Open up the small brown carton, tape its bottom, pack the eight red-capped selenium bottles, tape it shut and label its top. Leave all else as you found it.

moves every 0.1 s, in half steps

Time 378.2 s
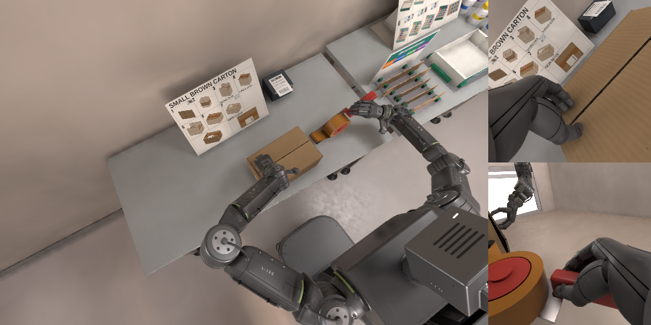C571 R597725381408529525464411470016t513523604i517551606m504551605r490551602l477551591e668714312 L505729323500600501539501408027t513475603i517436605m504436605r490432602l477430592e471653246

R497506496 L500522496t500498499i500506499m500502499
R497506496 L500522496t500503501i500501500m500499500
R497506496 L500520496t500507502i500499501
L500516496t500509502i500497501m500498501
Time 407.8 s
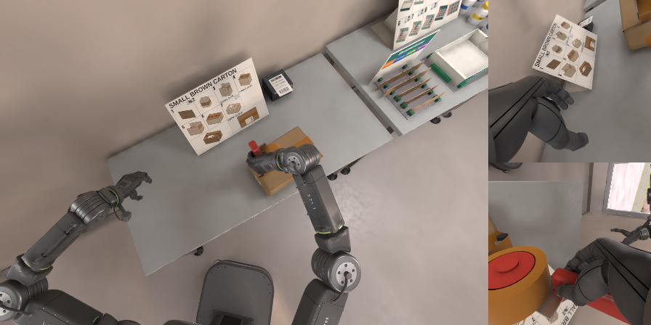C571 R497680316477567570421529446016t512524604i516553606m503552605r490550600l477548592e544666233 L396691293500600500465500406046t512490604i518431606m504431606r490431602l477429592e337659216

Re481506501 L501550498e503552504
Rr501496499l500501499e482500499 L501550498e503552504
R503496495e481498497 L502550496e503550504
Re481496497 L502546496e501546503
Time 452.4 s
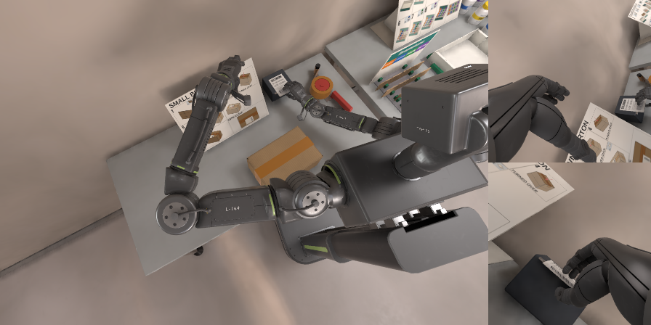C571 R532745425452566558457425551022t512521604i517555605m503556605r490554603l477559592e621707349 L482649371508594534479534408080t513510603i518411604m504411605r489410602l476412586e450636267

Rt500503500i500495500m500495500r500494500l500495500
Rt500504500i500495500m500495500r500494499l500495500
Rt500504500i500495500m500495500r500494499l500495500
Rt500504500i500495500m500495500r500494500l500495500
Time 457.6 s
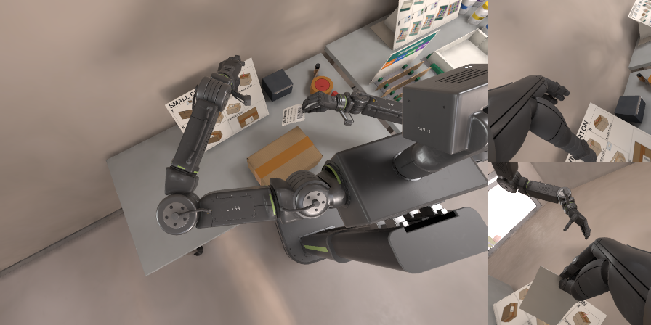C571 R542698370412548493452412499000t513533603i517541605m503541604r490542601l477540592e660698350 L482649371508594534479534408080t513510603i518411604m504411605r489410602l476412586e450636267

R501500368504426518500
R496504370504426518500
R482510374504426518500
R468520383504428518500
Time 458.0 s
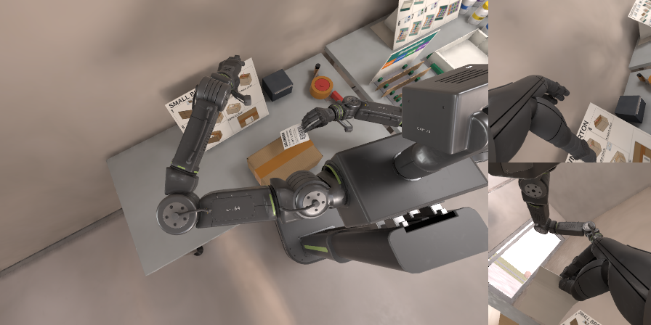C571 R541698347418539458467408479000t513533603i517541605m503541604r490542601l477540592e654700351 L482649371508594534479534408080t513510603i518411604m504411605r489410602l476412586e450636267

R465520406505440516500
R473516437503460511500t502517493i499490495m501495497
hold
hold
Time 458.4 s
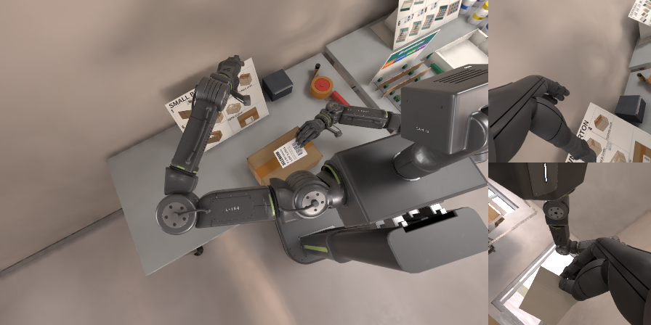C571 R536701335429535439480407471000t513533603i518541605m504541604r490542601l477540592e642703353 L482649371508594534479534408080t513510603i518411604m504411605r489410602l476412586e450636267

hold
R504498497500498500500
hold
hold
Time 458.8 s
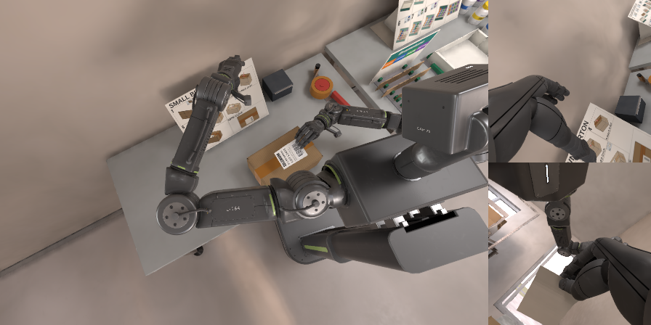C571 R536701334430535438480407470000t513533603i518541605m505542604r490542601l477540592e641703353 L482649371508594534479534408080t513510603i518411604m504411605r489410602l476412586e450636267

hold
R500518496491498495500
R500536491483494489500
R500554487476492485500
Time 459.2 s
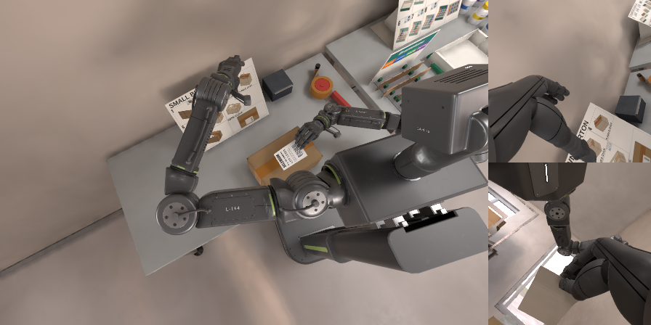C571 R536703334431534436479406473000t513533603i518541605m505542604r490542601l477540592e640704353 L482649371508594534479534408080t513510603i518411604m504411605r489410602l476412586e450636267

R499558486475492484500
R500556488480494487500
R500550491
R500546496
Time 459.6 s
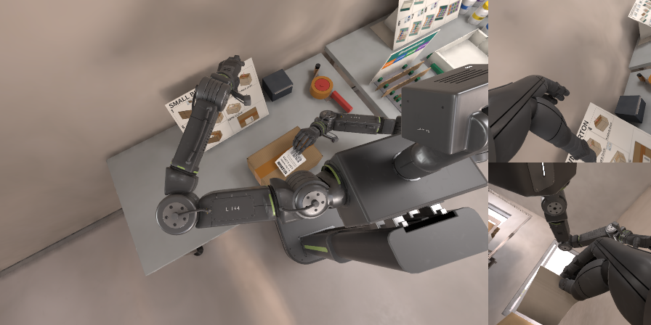C571 R536711332436531429473405483000t513533603i518541605m505542604r490542601l477540592e638706350 L482649371508594534479534408080t513510603i518411604m504411605r489410602l476412586e450636267

R500542496
R501536498502500496500
R504530500506500494500
R508528502508500490500
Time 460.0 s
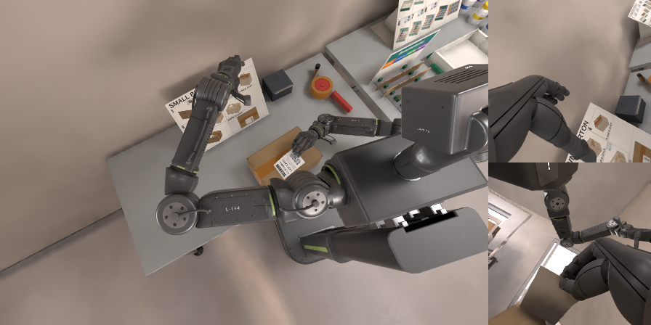C571 R535717331437531429472405484000t513533603i518541605m505542604r490542601l477540592e636707349 L482649371508594534479534408080t513510603i518411604m504411605r489410602l476412586e450636267

R510524503508500489500t502516493i499490496m499494497
R510524503509500487500
R509522505510500485500
R509524505511500483500
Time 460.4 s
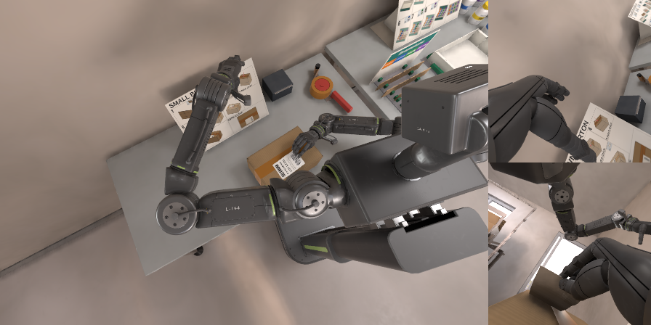C571 R537722332439539431465409479000t513533603i518541605m503541604r490542601l477540592e637706350 L482649371508594534479534408080t513510603i518411604m504411605r489410602l476412586e450636267

R511526506513500480500
R512528507516500479500
R511526504517500477500
R509520505
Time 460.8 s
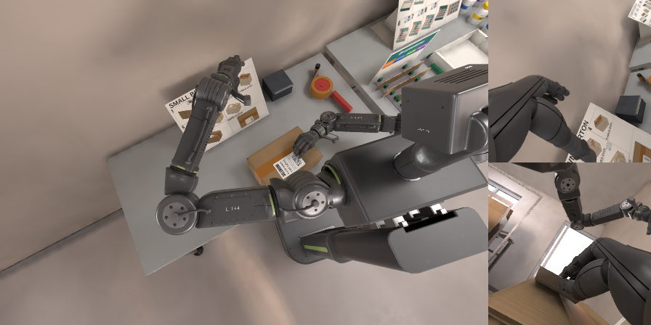C571 R538726333444550434456415473000t513533603i518541605m503541604r490542601l477540592e639704353 L482649371508594534479534408080t513510603i518411604m504411605r489410602l476412586e450636267

hold
hold
hold
R504498500501502498500
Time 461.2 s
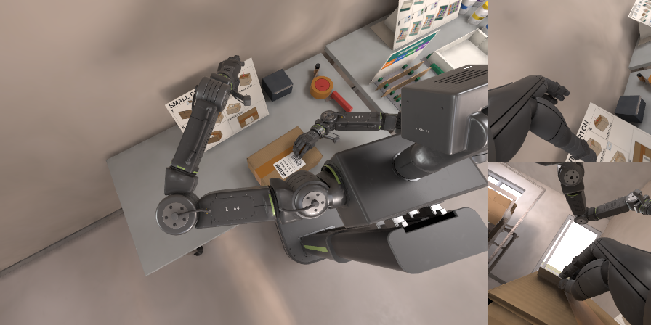C571 R538728333446554436452417470000t513533603i518541605m503541604r490542601l477540592e640703354 L482649371508594534479534408080t513510603i518411604m504411605r489410602l476412586e450636267

hold
hold
R504498500500500500500
Rt502513495i498492497m501495497
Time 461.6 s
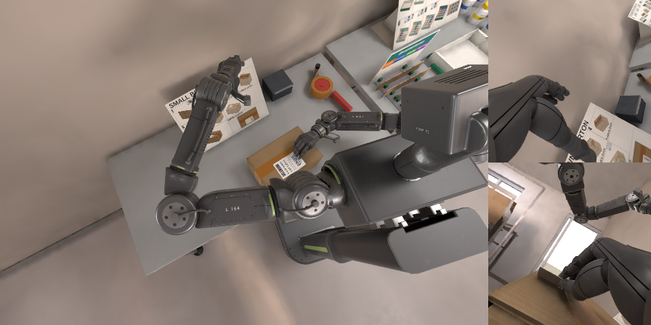C571 R538728333446555436452418470000t513533603i518541605m503542604r490542601l477540592e640702354 L482649371508594534479534408080t513510603i518411604m504411605r489410602l476412586e450636267

R504496500t501504499i499497499m500498499
Rt500499500i500501500m500501500r500501500l500501500
Rt500499500i501502500r500502500l500502500
R503496499t500499499i501503500m500502500r500503500l500503500
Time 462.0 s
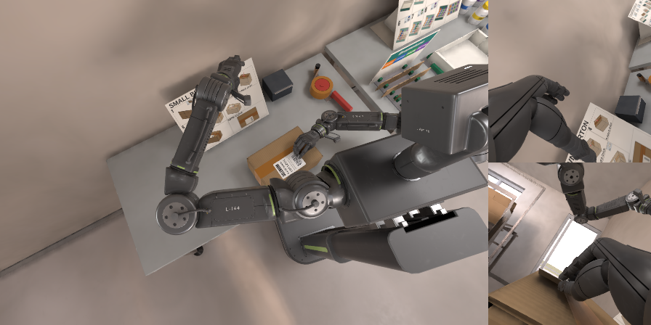C571 R539728333446555436452418470000t512530604i518540605m502542604r490543601l477541592e640702354 L482649371508594534479534408080t513510603i518411604m504411605r489410602l476412586e450636267

Rt500499499i501507501m500503500r500503500l500503500
Rt500495500i501510501m500508501r500507501l499506500
Rt500493500i501516499m500509500r500508501l499512500
Rt500492501i500510499m500507501l500510500
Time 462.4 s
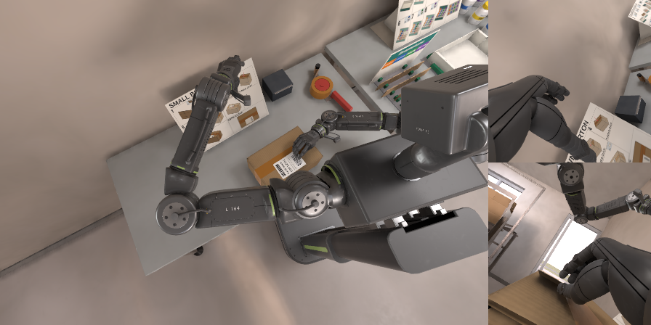C571 R538727333446555436452418470010t512526604i519548606m502549605r490549601l476548592e640702354 L482649371508594534479534408080t513510603i518411604m504411605r489410602l476412586e450636267

Rt501493501i499505500m501504501r499504501
Rl500503500
R505498503t501496500i499499500
R512498507t501497500l500501500
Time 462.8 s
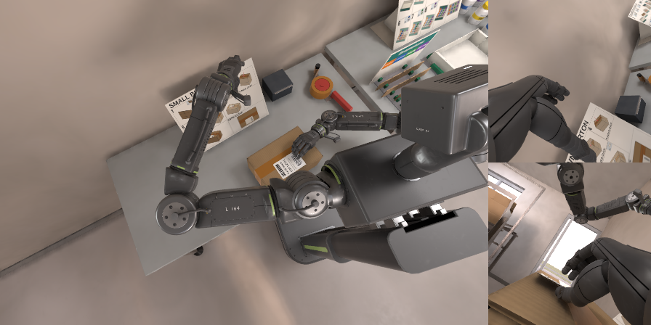C571 R539727334446555436452418470019t513522604i518553606m503553605r489553602l477555592e640702354 L482649371508594534479534408080t513510603i518411604m504411605r489410602l476412586e450636267

R519496511
R525496513
R528494515t500499500
R528494515
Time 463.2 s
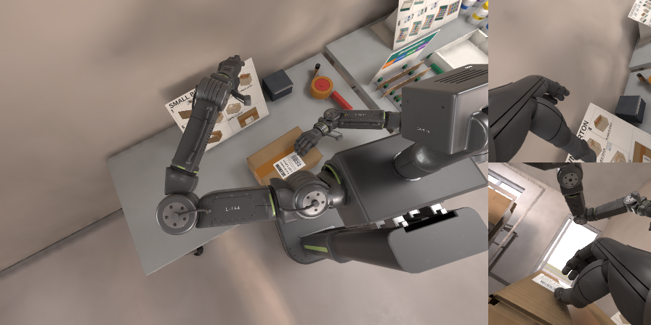C571 R541727336446555436452418470021t513520604i517553605m503553605r489553602l477555592e643701355 L482649371508594534479534408080t513510603i518411604m504411605r489410602l476412586e450636267

R530488516t499503500
R532460517t499505500
R532430517t500505500
R525432513
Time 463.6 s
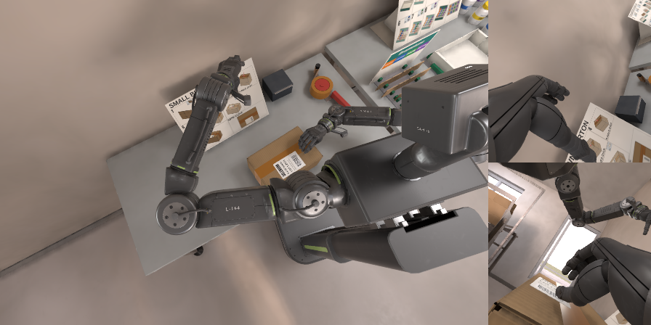C571 R546722338446555436451418470017t513524604i517553605m503553605r489553602l477555592e647699356 L482649371508594534479534408080t513510603i518411604m504411605r489410602l476412586e450636267

R517452507t500502500
R508478502
hold
hold
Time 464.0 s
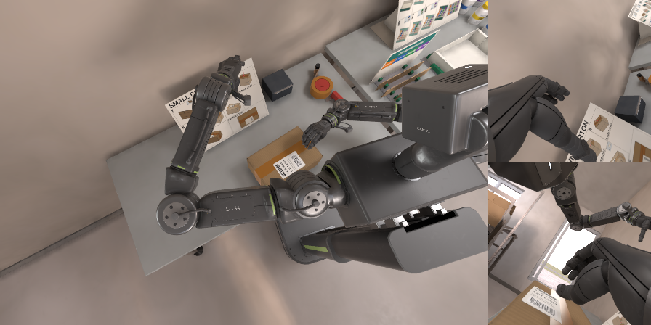C571 R548717339446555436452418470015t513526604i517553605m503553605r489553602l477555592e650696358 L482649371508594534479534408080t513510603i518411604m504411605r489410602l476412586e450636267

hold
R480502482513498493500t500502500i500498500m500497500r500497500l500497500
R457504465524498486500t500504500i500495500m500495500r500494500l500495500
R438506450535498478500t500504500m500494500l500495500
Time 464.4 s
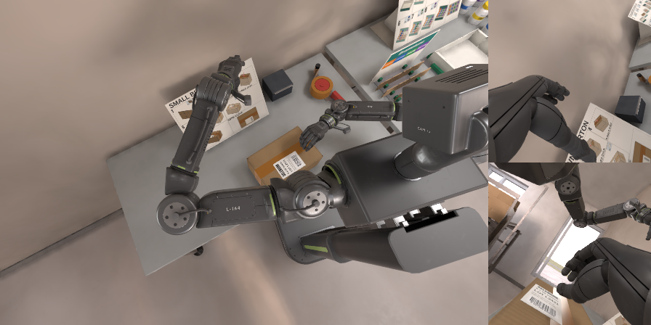C571 R544717337449561439448422465009t513528604i518550605m503550606r489549603l477552592e648696359 L482649371507594534479534408080t513510603i518411604m504411605r489410602l476412586e450636267

R432508445540498476500t500504500i500495500m500494500r500494500l500494500e437470548
R429508443543500476500t500504500i500495500m500494500r500494500l500494500
R429508443543498476500t500504500i500495500m500495499l500494500
R428508440543500476500t500504500i500495500
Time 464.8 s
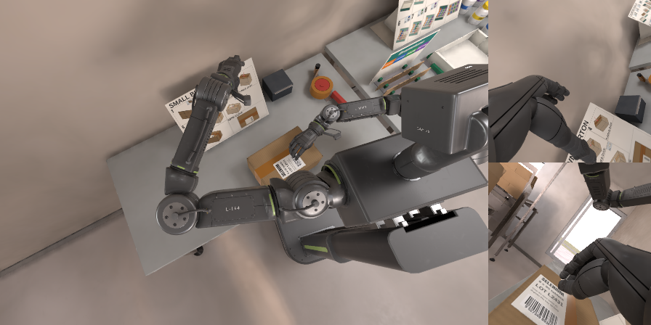C571 R533720329460579453439439449000t513532604i518545606m503543605r489543603l477545592e638690367 L482649371508594534479534408080t513510603i518411604m504411605r489410602l476412586e450636267

R428508440544498474500t500504500m500498500
R428508440544498474500t500503499i500497499m500499500
R431512442542498477500t501515494i499490496m500495498e345384541
R445530454532500483500t504528485i498483492m501492495e376426514
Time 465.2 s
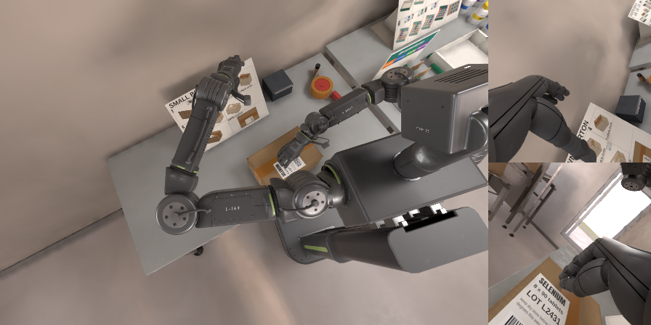C571 R522722321472592472433460437000t512536604i518542605m503541605r489542603l477544592e617676377 L482649371508594534479534408080t513510603i518411604m504411605r489410602l476412586e450636267

R463546468t503521490i499488494m501495497e418476492
R480546482t502510496i499492497m500498499
R493536492t500499500i499498499m498500500
R500524496t500499500m499500500
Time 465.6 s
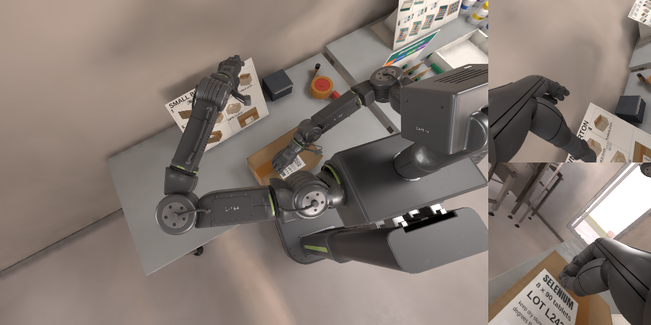C571 R518729318475594477432466436000t512537603i518543606m503541605r489542603l477544592e607673376 L482649371508594534479534408080t513510603i518411604m504411605r489410602l476412586e450636267

R502518496i500497499
R501516498t500501499
R503516499
R518512510t501506497i499494498m500498499
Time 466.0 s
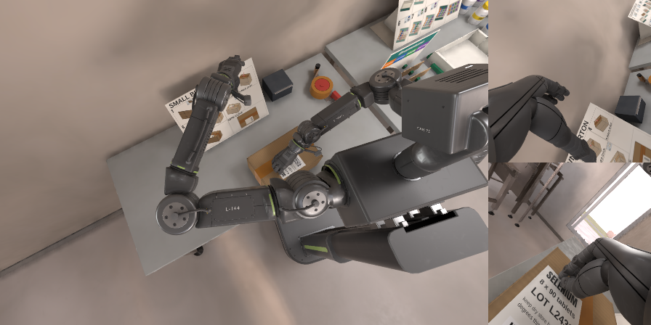C571 R518730318474594477432466436000t512537602i519543606m503541605r489542603l477544592e607674375 L482649371508594534479534408080t513510603i518411604m504411605r489410602l476412586e450636267

R533512518t502519490i498486494m500494497
R546510528t505529481i497479489m501489494
R556510535t506529481i499479489
R560510537t508528482i501479489
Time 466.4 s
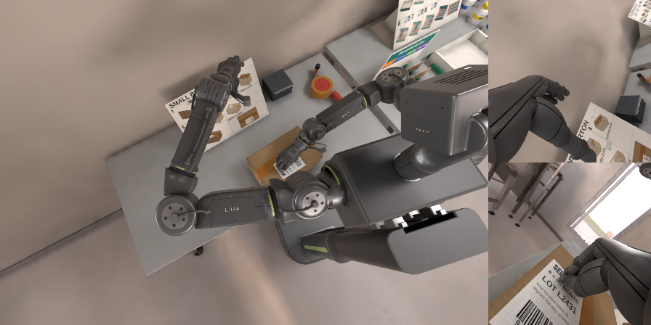C571 R524731322474594477432465436000t510543600i517539604m504546606r489542603l477544592e613675377 L482649370508594534479535408080t513510603i518411604m504411605r489410602l476412586e450636267

R560510537i499483490
R560510537t508526483i498483490
R560510537t508525484i498484491m500483492r500498500l500499500
R560510537t507524484m500483492r500500499l500500499
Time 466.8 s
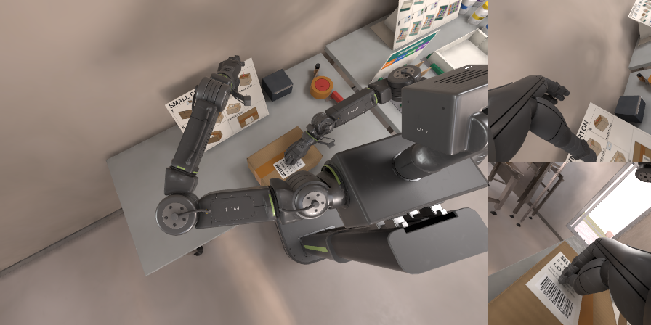C571 R532731327473594477432465436000t510545600i517537603m504548607r489542603l477543592e623675378 L482649370508594534479535409080t513510603i518411604m504411605r489410602l476412586e450636267

R556510535t507524483i499486492
R543510526t505517489i499489494m500484493r500501500l500501500
R528510515t504510495i499493496m501487494
Rt503502500i501498498m500489495
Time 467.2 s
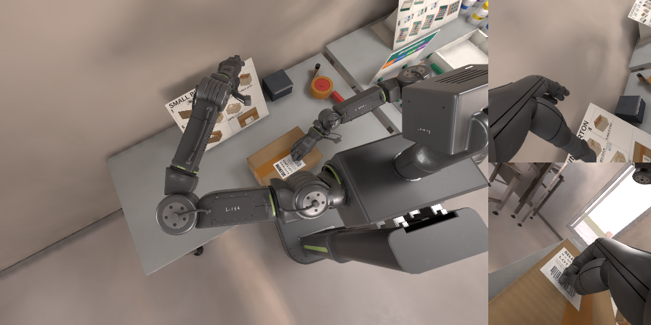C571 R538731331473594477432465436000t510545600i517537603m504549608r489542602l477544592e631675378 L482649371508594534479534408080t513510603i518411604m504411605r489410602l476412586e450636267

Rt502493504i502503501m499491497
Rm500491497
Rt501494502
R507506504i501501500
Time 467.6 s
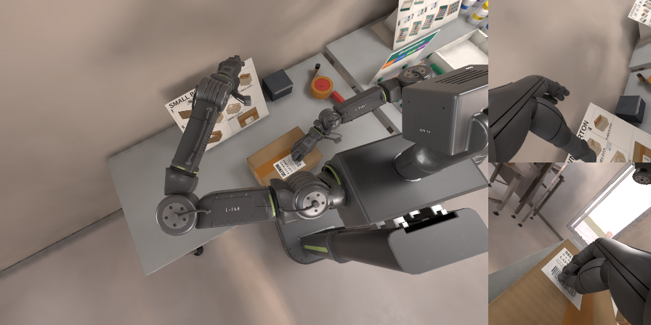C571 R538731331474594477432465436000t510542602i519539604m503549608r489542602l477544592e631675378 L482649370508594534479535408080t513510603i518411604m504411605r489410602l476412586e450636267

R511484506t501492502i501504501m500495497r500503500l499503500
R516460509t501486503i501511502m500501498r500507500l499507500
R518434510t501483502i501514501m500507498r500512500l499510500
R519418511t501495501i500506500m500501499r500503500l501503500
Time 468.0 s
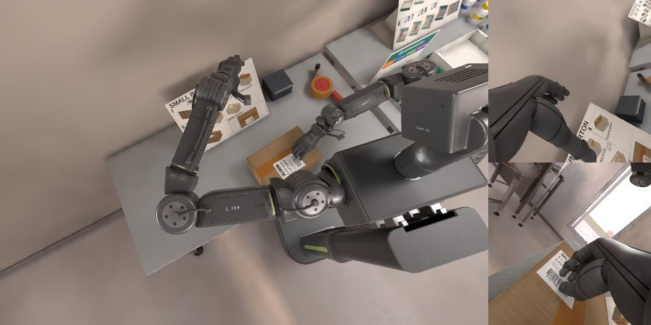C571 R540725333474594477431466436010t510528604i520550605m503551605r489551602l476552592e633672379 L482649371508594533479534408080t513510603i518411604m504411605r489410602l476412586e450636267

R526404519501502498500t501495500i500506500m500504500r500505500l501505500
R532392533501504498500t501492500i499509500m500507500r500508500l500508500
R540382544501506498500t501486500i499514500m500514500r500514500l498514500
R543380551501506498500t501483500i499517500m500517500r500517500l499516500
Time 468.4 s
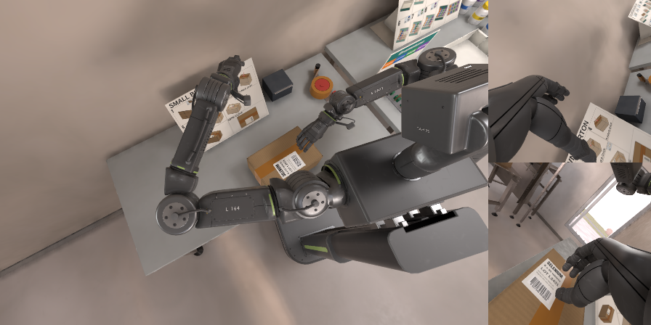C571 R544709338475594479430467437030t512518605i519561605m503560605r489561602l476562592e639661382 L482649371508594534479534408080t513510603i518411604m504411605r489410602l476412586e450636267

R544378553501508498500t501482500i499517500m500518500r501513500l500515500
R542378553502508496500t501482500i499517500m500518500r500518500l501514498
R542376553502508496500t501482499i499516500m500518500r500516500l501513496
R541382550502506496500t500485499i499514499m500515500r500515500l501510495
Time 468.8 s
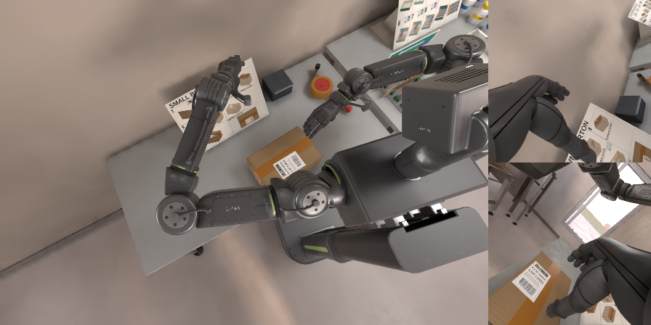C571 R551690346475595481427469440074t513496604i518583605m503583606r489582603l476580590e649651382 L482649371508594534479534408080t513510603i518411604m504411605r489410602l476412586e450636267

R532412538
R521448520500502500500i500504499r500506499l500506497
hold
R504492502
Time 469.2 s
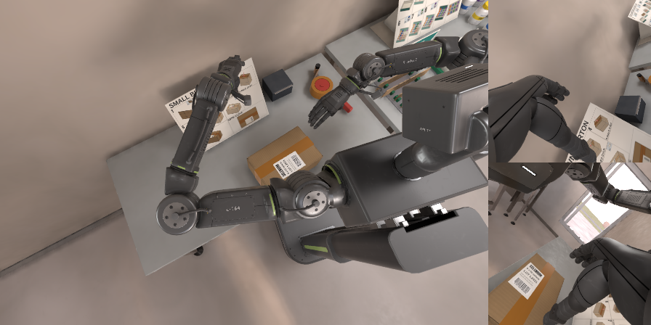C571 R554682350475595481426469441081t512490603i518589604m503590606r489589602l477587586e654645380 L482649371508594534479534408080t513510603i518411604m504411605r489410602l476412586e450636267

Rr500501500
hold
hold
hold
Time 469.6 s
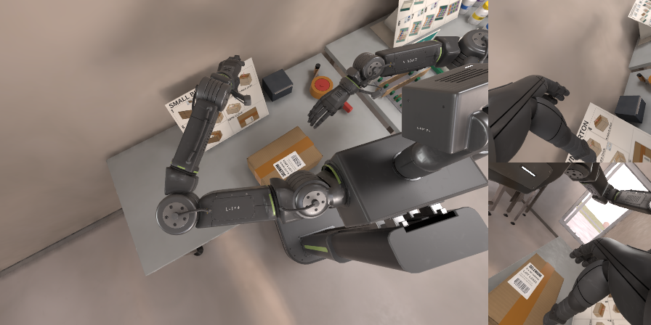C571 R554682350475595481426469441081t512490603i518589604m503590606r489590602l477588586e654645380 L482649371508594534479534408080t513510603i518411604m504411605r489410602l476412586e450636267

hold
hold
hold
hold
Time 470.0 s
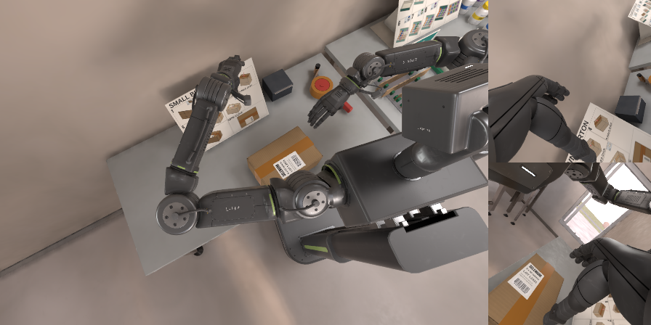C571 R554682350475595481426469441081t512490603i518589604m503590606r489590602l477588586e654645380 L482649371508594534479534408080t513510603i518411604m504411605r489410602l476412586e450636267

hold
hold
hold
hold
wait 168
done
